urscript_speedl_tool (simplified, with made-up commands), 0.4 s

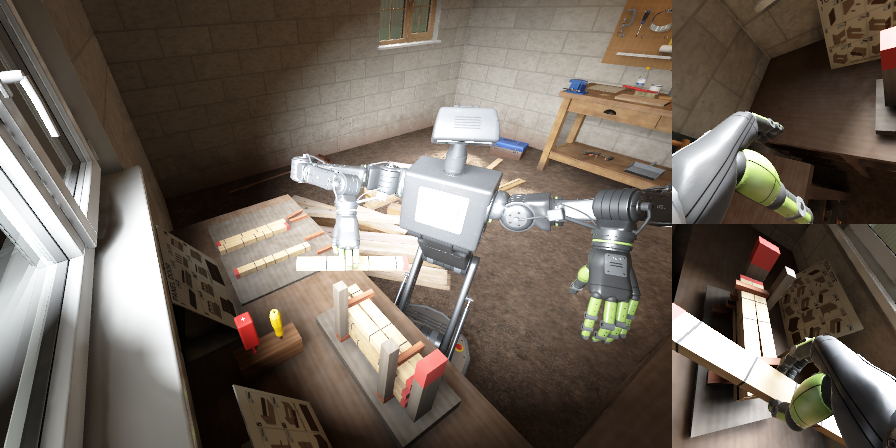R 27 624 672, 0 100 0, -4 0 -100, 30, tips 14 25 124, 23 69 125, 6 70 125, -10 42 56, -22 42 51. L 489 535 407, 0 100 0, 32 0 95, 96, tips 15 12 123, 21 -106 124, 4 -106 125, -13 -107 122, -28 -104 102. Base. Camera 896, -2 59 81, 100 3 0

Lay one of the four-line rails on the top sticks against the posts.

right: speedl(in_tool([0.146, 0.133, 0.028, 0.01, 0.01, 1.06]), a=5)
right: rq_move(216)
right: set_thumb([0.000, 0.000, 0.000])
right: set_index([0.000, 0.000, 0.000])
right: set_middle([0.000, 0.000, 0.000])
right: set_ring([0.000, 0.000, 0.000])
right: set_little([0.000, 0.000, 0.000])
left: speedl(in_tool([-0.002, -0.001, 0.001, 0.00, 0.00, 0.00]), a=5)
left: rq_move(0)
left: set_thumb([0.000, 0.000, 0.000])
left: set_index([0.000, 0.000, 0.000])
left: set_middle([0.000, 0.000, 0.000])
left: set_ring([0.000, 0.000, 0.000])
left: set_little([0.000, 0.000, 0.000])
set_base([0.000, 0.000, 0.000])
